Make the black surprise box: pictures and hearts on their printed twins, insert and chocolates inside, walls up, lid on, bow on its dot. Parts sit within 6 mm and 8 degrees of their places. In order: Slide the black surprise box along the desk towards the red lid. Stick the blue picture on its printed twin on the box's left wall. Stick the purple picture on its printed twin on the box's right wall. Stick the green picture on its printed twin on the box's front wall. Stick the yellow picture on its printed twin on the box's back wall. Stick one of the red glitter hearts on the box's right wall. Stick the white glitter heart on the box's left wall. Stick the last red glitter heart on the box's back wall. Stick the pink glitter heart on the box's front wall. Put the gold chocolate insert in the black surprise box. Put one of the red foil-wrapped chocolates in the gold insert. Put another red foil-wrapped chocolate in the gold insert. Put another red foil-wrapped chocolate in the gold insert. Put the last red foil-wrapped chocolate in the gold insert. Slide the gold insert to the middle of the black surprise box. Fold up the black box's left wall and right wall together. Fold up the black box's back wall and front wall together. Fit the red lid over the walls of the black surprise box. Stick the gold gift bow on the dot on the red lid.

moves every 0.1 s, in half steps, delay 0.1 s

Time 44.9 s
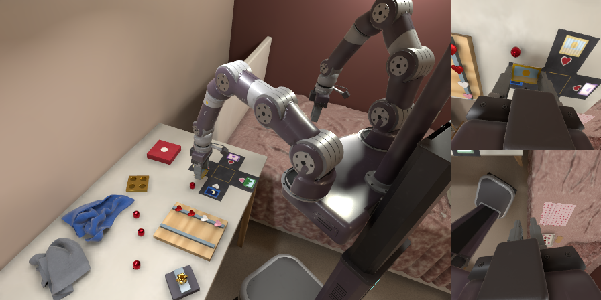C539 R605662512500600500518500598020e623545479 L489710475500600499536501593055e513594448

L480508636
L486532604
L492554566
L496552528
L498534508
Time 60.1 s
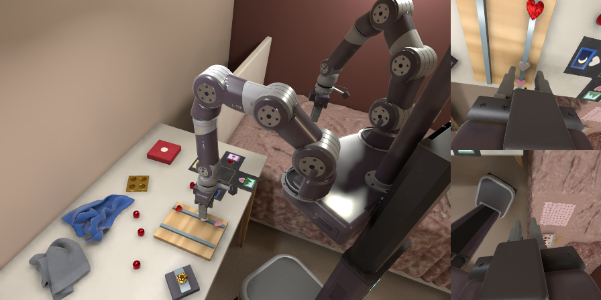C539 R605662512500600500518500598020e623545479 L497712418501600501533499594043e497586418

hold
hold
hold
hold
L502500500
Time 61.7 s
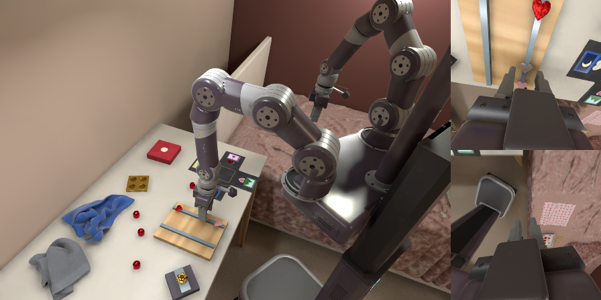C539 R605662512500600500518500598020e623545479 L497714418500600500532500595043e497588418

L504526500500504500500
L502528500500504500500
L502522498
L500510498
hold
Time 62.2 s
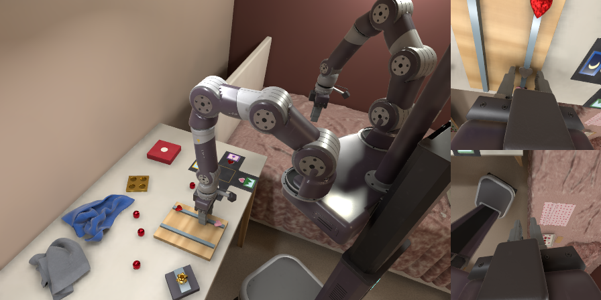C539 R605662512500600500518500598020e623545479 L498720418500600500535500594043e496594419

L502500500
L502498500500500500484
L502498500
hold
L502498500500500500497
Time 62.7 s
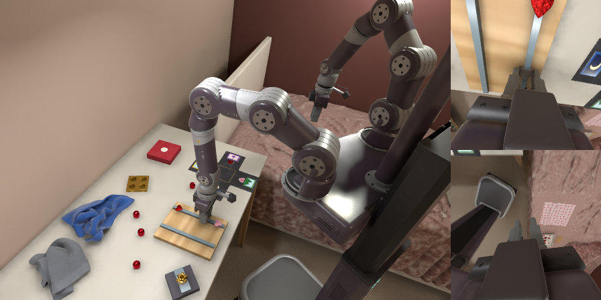C539 R605662512500600500518500598020e623545479 L498720418500600500535500594028e496594419

hold
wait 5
L502478500
L502458508502492502500
L508450538500464502500
L516454572500432500500
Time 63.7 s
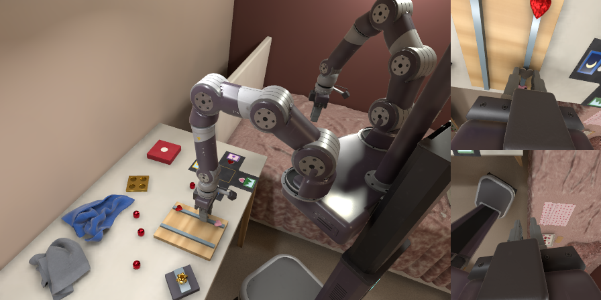C539 R605662512500600500518500598020e623545479 L498715419500600500531500595028e499587421

L520472598500410500500
L520490608500400500500
L520498608502400500500
L518498604502404498500
L516498606502404498500e544508564
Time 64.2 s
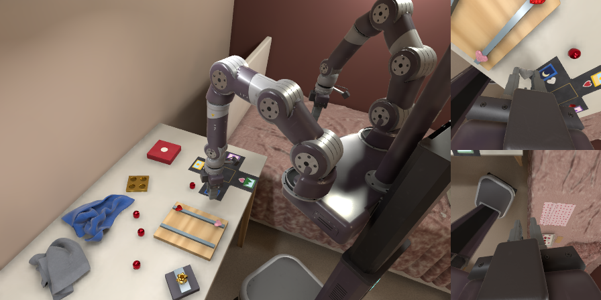C539 R605662512500600500518500598020e623545479 L503710444500600500452500588028e511584440

Re498498504 L516502610500402500500e528508532
L514522596498414502500e542536550
L514550564500442502500e520560540
L508556530502472500500e506560526
L502540508e496538508
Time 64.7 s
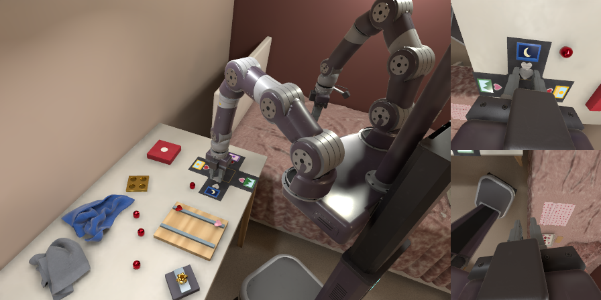C539 R605662512500600500518500598020e623545479 L506717466500600499408500538028e518594451

L500518498502498500500
hold
L502500498
hold
hold
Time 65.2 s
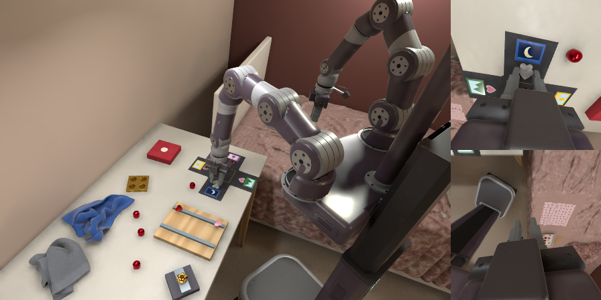C539 R605662512500600500518500598020e623545479 L506721466500600500407500536028e518597452

hold
L502518500
L502534502
L502530500
L500512500500500500505
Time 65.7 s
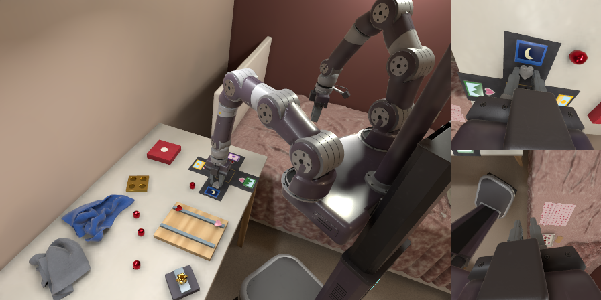C539 R605662512500600500518500598020e623545479 L507726467500600500407500536028e518602453

L502502498
hold
hold
hold
L500494500
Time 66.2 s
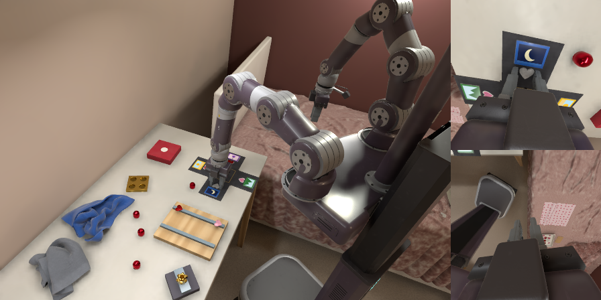C539 R605662512500600500518500598020e623545479 L507726467500600500407500536033e518602453

L500488498500500500479
L500488498
hold
hold
L500500498
L500508498
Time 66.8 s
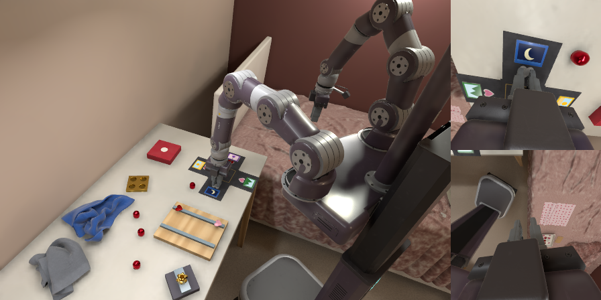C539 R605662512500600500518500598020e623545479 L507725467500600500407500536012e518601453

L502512498
L502510498
hold
hold
hold
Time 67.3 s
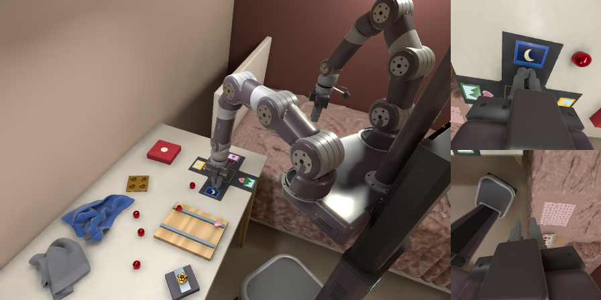C539 R605662512500600500518500598020e622545479 L507726467500600500407500536012e518602453

L500484500
L498460496502504500500
L484426482502520500500
L468410460500542500531
L446432434498572500500
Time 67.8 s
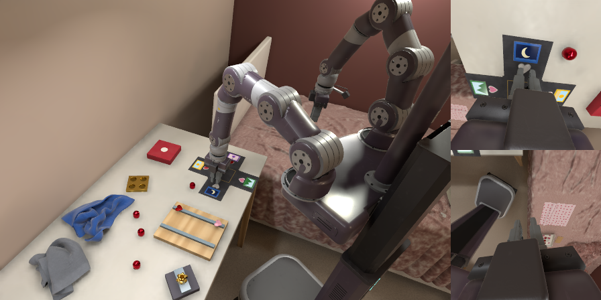C539 R605662512500600500518500598020e623545479 L503714463500600501413500549027e516590448

L430468414498594500500
L422492406498604500500
L418496404500606500500
L420496404500606500500
L422496406498604500500
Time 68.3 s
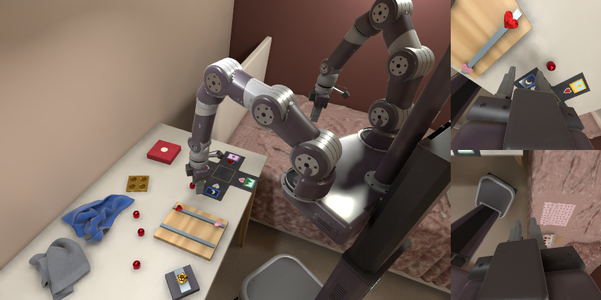C539 R605662512500600500518500598020e623545479 L484709441500600501484499599043e501586429

L434506418498590502500
L448516436498572502500
L470520462498544502500
L488520482498518500500
hold
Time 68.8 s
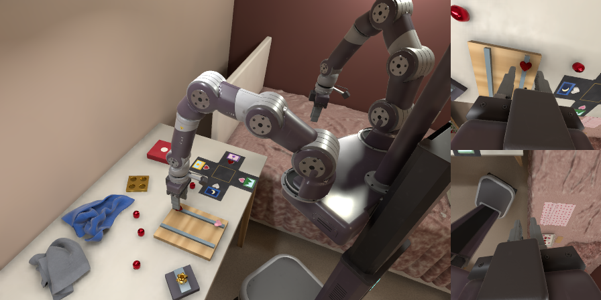C539 R605662512500600500518500598020e623545479 L472713427500600500536500593043e494590419

hold
L502498498500500502500
hold
hold
hold
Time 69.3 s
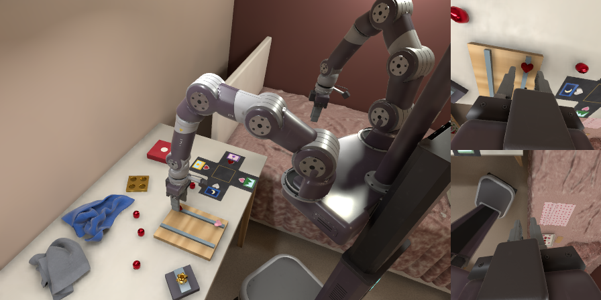C539 R605662512500600500518500598020e623545479 L472714427500600500536500593043e494591419

hold
L502506500
L502516502
L502526502500498500500
L502530500
L502522500
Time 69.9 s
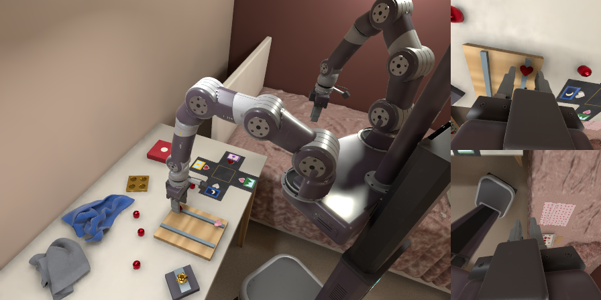C539 R605662512500600500518500598020e623545479 L472719427500600500536500593043e493596419

L504510498
hold
hold
L500498500
L500498500500500500484
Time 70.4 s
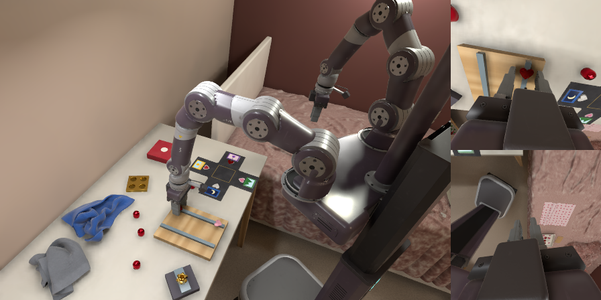C539 R605662512500600500518500598020e623545479 L472720427500600500536500593043e493597419

hold
hold
L502498500500500500497
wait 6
L504480500
L506460508
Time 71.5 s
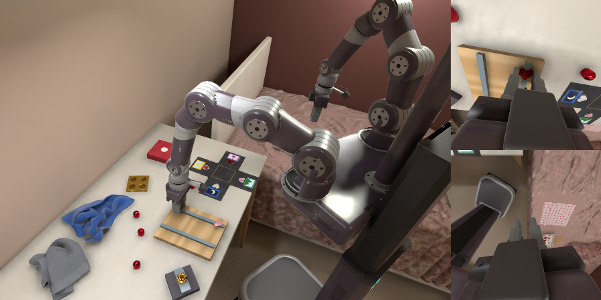C539 R605662512500600500518500598020e623545479 L472719427500600500536500593028e493596419

L514448542
L528452580
L538470608
L542488622
L544498628
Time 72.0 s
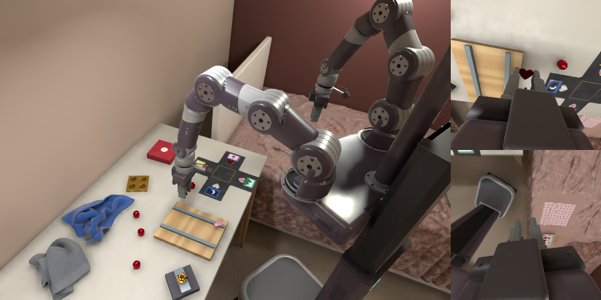C539 R605662512500600500518500598020e622545479 L478710445500600499536501593028e502589433

L544500628
L546498630502502500500
L546500628
L544504628
L542514620
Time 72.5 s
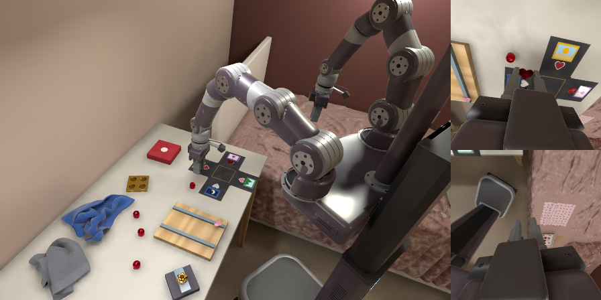C539 R605662512500600500518500598020e623545479 L489710478500600499536501593028e516597451

L530536588
L518552550
L508548520
L502530504
L500514498
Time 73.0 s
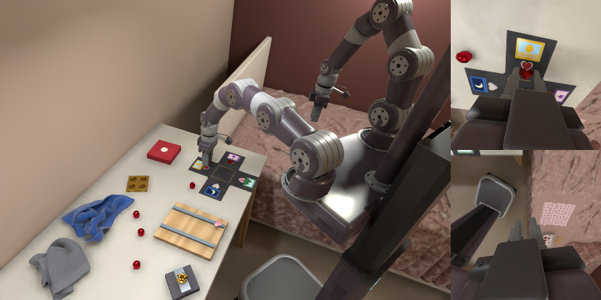C539 R605662512500600500518500598020e623545479 L494720494500600499536501593028e521611456

hold
hold
hold
hold
L500516500
L502532500
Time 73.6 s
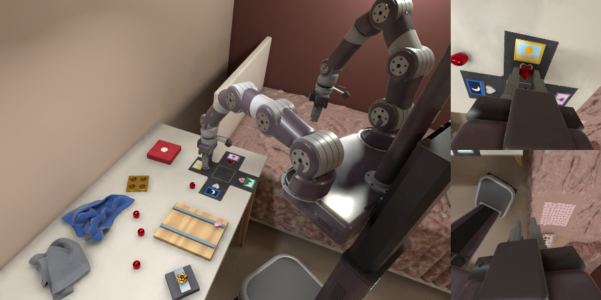C539 R605662512500600500518500598020e623545479 L494721494500600500536500593028e521613456

L502530498
L502514500500500500505
L500502500
hold
hold
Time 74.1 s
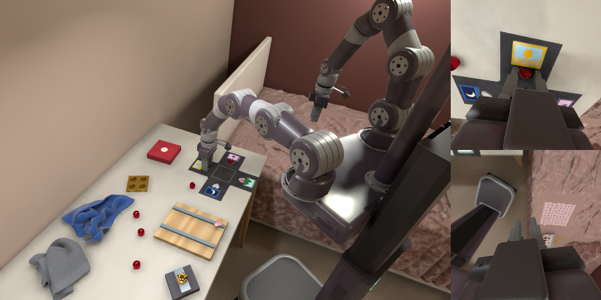C539 R605662512500600500518500598020e623545479 L494726495500600500536500593033e521618456

hold
L502492498
L502486498502500500479
hold
hold
hold
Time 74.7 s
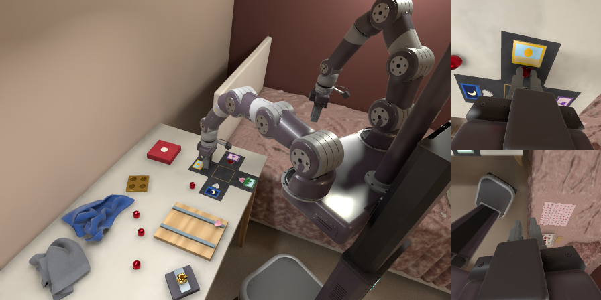C539 R605662512500600500518500598020e623545479 L495725495500600500536500593012e521616456

L500500498
L500506498
L500512498
hold
hold
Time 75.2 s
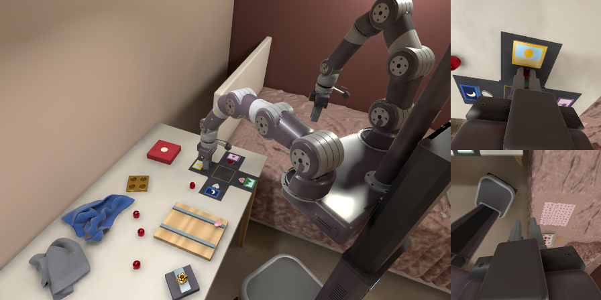C539 R605662512500600500518500598020e623545479 L495726495500600500536500593012e521617456

L500506498
hold
L500502498
L500486498
L500464494
L504432478
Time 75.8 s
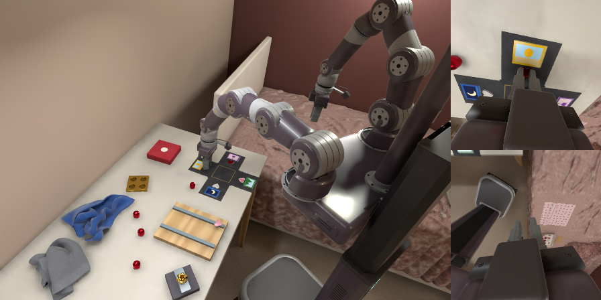C539 R605662512500600500518500598020e623545479 L494723494500600500536500593012e520614456

L512412450
L518430414498498500500
L524462384498496500531
L526486368498496498500
L526494364498496498500
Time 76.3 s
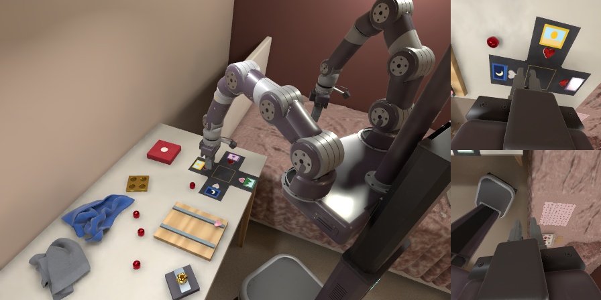C539 R605662512500600500518500598020e623545479 L499710472500600501535499594012e518590449

L526496364498496500500
Re500500498 L528496364498496500500e462470456
Re500502498 L528496364500496500500e456480450
Re500502498 L528496366500496498500e452490440
L526498366498496498500
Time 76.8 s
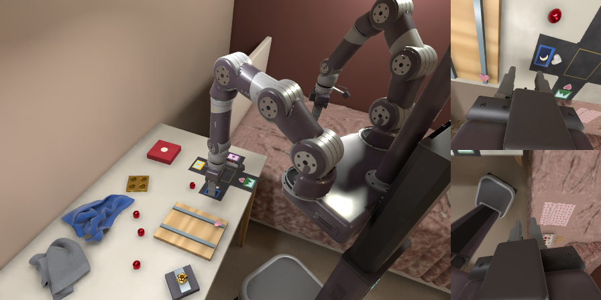C539 R605662512500600500518500598020e623545479 L505709437500600501531499595043e508583435

L524500370498494500500
L522510390
L518518420
L512520454
L506518480
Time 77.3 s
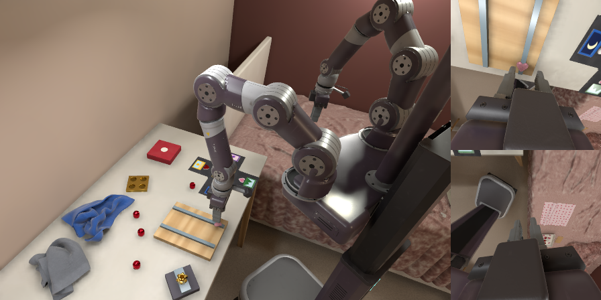C539 R605662512500600500518500598020e623545479 L510712413500600501529499596043e498587419

L502512494
hold
hold
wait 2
L502498500
hold
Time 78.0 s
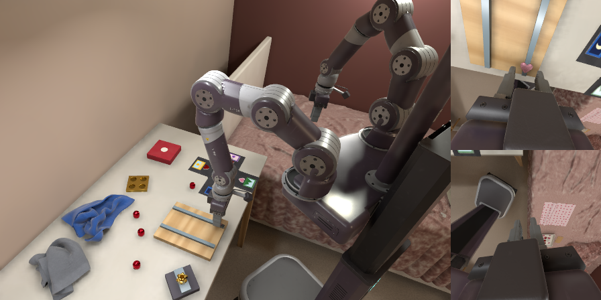C539 R605662512500600500518500598020e623545479 L510714413500600500529500596043e497589419

hold
hold
L502506498500504500500
L502516500500508500500
L502526500500510500500
L500530500500508500500
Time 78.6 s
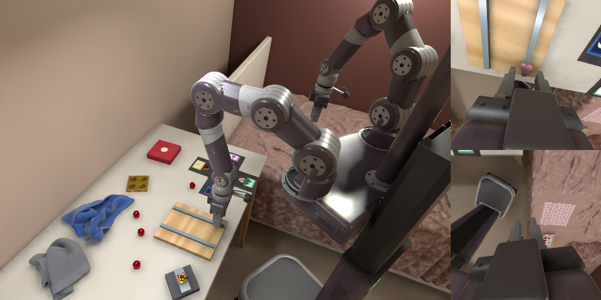C539 R605662512500600500518500598020e623545479 L510716413500600500532500595043e496592419

L502522498
L500510500
L502502500
hold
hold
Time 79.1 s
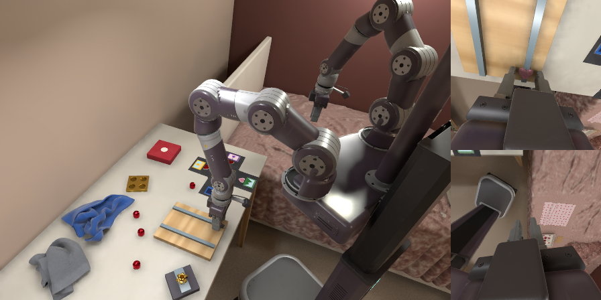C539 R605662512500600500518500598020e623545479 L510720413500600500535500594043e496596420

L500498500500500502484
hold
hold
L502498498500500500497
hold
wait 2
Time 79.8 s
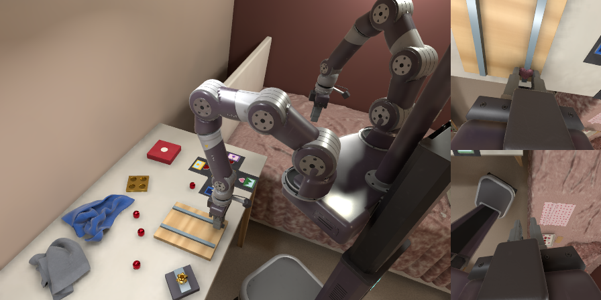C539 R605662512500600500518500598020e623545479 L510720413500600500535500594028e496596420

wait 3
L502478500500502500500
L502458506500510500500
L512450528500540500500
L522456552500572500500
L528472568500594500500
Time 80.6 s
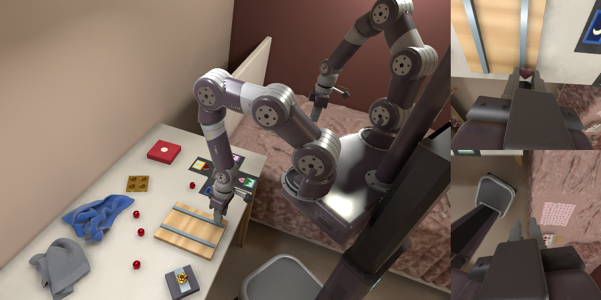C539 R605662512500600500518500598020e623545479 L512712418500600500559500581028e501586425

L528488574500602500500
L528498576500606498500
L528500576500608498500
L530500574502608498500
L530500576502606500500
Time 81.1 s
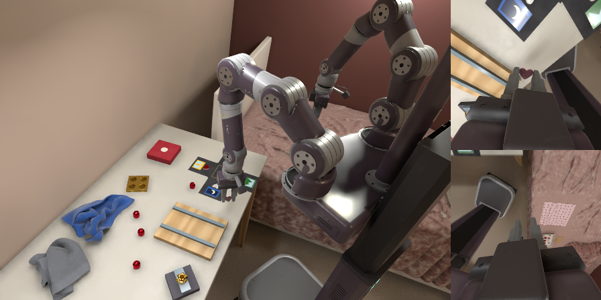C539 R605662512500600500518500598020e623545479 L519710438500600499600500500028e516584443

L530500576502606500500
L530500576500606500500
L528500576500606500500
L526500576500606498500
L528498574502606498500
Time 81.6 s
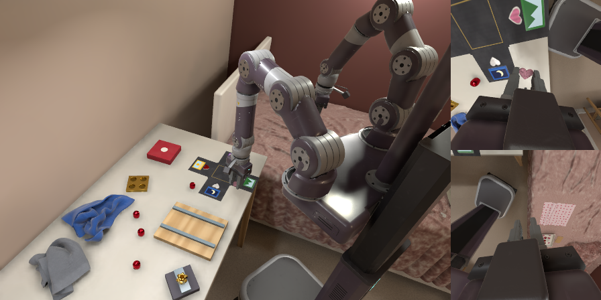C539 R605662512500600500518500598020e623545479 L527710458500600499558499419028e530584454

L526498574502606500500
L528500574502606500500
L528508570500602500500
L522532554500578498500
L514556534502550498500
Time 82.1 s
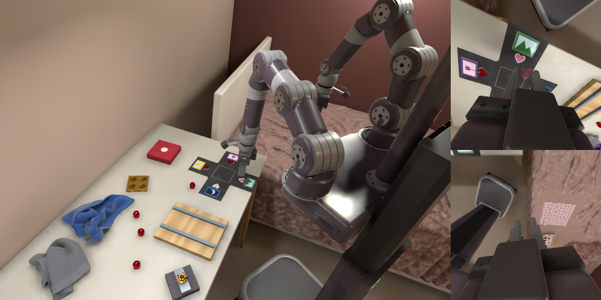C539 R605662512500600500518500598020e623545479 L533713477500600499473499404028e540588462

L506552512502522500500
L502532502502506500500
L500514496
L500504496
hold
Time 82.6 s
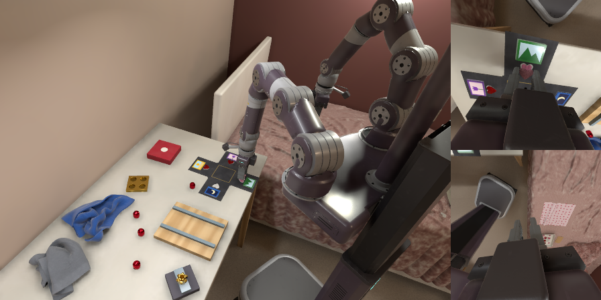C539 R605662512500600500518500598020e623545479 L534721479500600500463500407028e540596464

hold
hold
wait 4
L500516496
L498532496
L500530496
